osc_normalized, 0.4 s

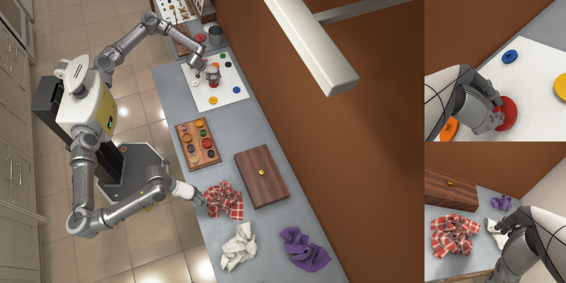R 577 -457 1116, 0 0 -100, 97 -26 0, 104, tips 9 -10 133, 25 112 135, 7 113 135, -11 113 131. L 672 368 885, -1 0 -100, -98 -22 1, 9, tips 17 -40 133, 25 -65 135, 6 -65 134, -11 -46 61. Base. Camera 723 -833 2366, -3 46 -89, 100 1 -3

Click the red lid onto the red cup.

[0.000, 0.000, 0.000, 0.000, 0.000, 0.000, -1.00, 0.000, 0.000, 0.000, 0.000, 0.000, 0.000, 0.000, 0.000, 0.000, 0.000, 0.000, 0.000, -0.010, -0.139, 0.401, -0.010, 0.000, -0.032, 1.00, 0.000, -0.021, -0.006, 0.000, 0.019, -0.004, 0.000, 0.021, -0.003, 0.000, 0.000, 0.000, 0.000, 0.000, 0.000]
